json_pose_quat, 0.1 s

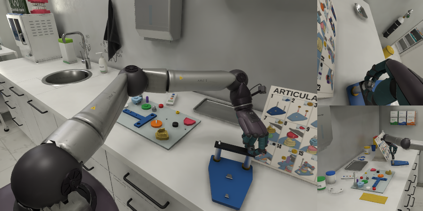R 590 -246 108, -1 -1 -100, -51 -86 1, 17, tips 13 32 123, 25 63 125, 5 65 124, -10 43 56, -22 42 51. Base. Camera -3 -321 549, 68 56 -48, 63 -78 -1
{"arm": {"position": [0.590, -0.246, 0.108], "rotation": [0.005, 0.964, -0.265, -0.002], "gripper": 0.017, "thumb": [0.013, 0.032, 0.123], "index": [0.025, 0.063, 0.125], "middle": [0.005, 0.065, 0.124], "ring": [-0.010, 0.043, 0.056], "little": [-0.022, 0.042, 0.051]}, "base": [0.000, 0.000, 0.000]}

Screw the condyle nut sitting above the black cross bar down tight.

{"arm": {"position": [0.587, -0.245, 0.107], "rotation": [0.003, 0.958, -0.286, -0.005], "gripper": 0.002, "thumb": [0.020, 0.049, 0.118], "index": [0.022, 0.054, 0.122], "middle": [0.005, 0.056, 0.121]}}
